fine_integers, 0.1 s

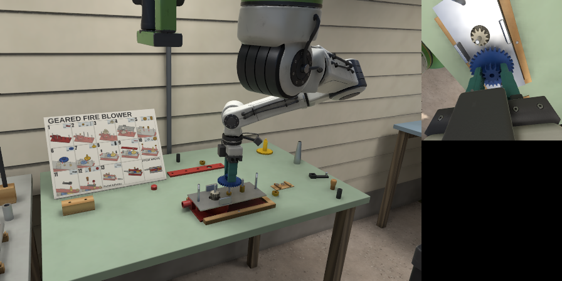R 708 -164 116, 0 0 -100, 96 -28 -1, 33. Base. Camera -158 402 609, 82 -46 -33, -48 -88 4
70828,-16409,11618,-25105,-18815,46,3335,0,0,0

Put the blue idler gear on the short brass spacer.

70784,-16420,9837,-25108,-18814,47,2156,-4,4,0
